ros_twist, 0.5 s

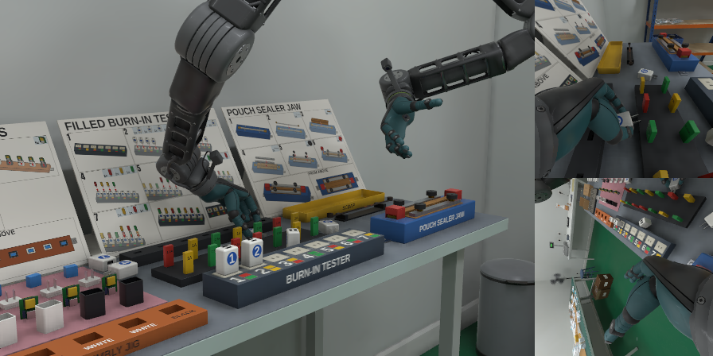R -13 -20 257, -84 54 2, 38 62 -68, 96, tips 15 -12 123, 21 106 124, 4 106 125, -13 107 122. L 291 128 25, -51 -4 -86, -10 100 1, 13, tips 15 -28 123, 16 -68 125, 6 -43 66, -10 -41 58. Base. Camera -470 1259 391, 53 -83 -18, -84 -54 0

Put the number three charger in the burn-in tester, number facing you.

right_twist: {linear: {x: 0.000, y: 0.000, z: 0.000}, angular: {x: 0.00, y: 0.00, z: 0.00}}
right_gripper: {position: 0.096}
right_thumb: {thumb_x: 0.000, thumb_y: 0.000, thumb_z: 0.000}
right_index: {index_x: 0.000, index_y: 0.000, index_z: 0.000}
right_middle: {middle_x: 0.000, middle_y: 0.000, middle_z: 0.000}
right_ring: {ring_x: 0.000, ring_y: 0.000, ring_z: 0.000}
left_twist: {linear: {x: -0.006, y: 0.007, z: 0.085}, angular: {x: -0.02, y: -0.07, z: -0.02}}
left_gripper: {position: 0.001}
left_thumb: {thumb_x: 0.000, thumb_y: 0.000, thumb_z: 0.000}
left_index: {index_x: 0.000, index_y: 0.000, index_z: 0.000}
left_middle: {middle_x: 0.000, middle_y: -0.002, middle_z: -0.005}
left_ring: {ring_x: 0.000, ring_y: -0.002, ring_z: -0.004}
cmd_vel: {linear: {x: 0.000, y: 0.000}, angular: {z: 0.000}}
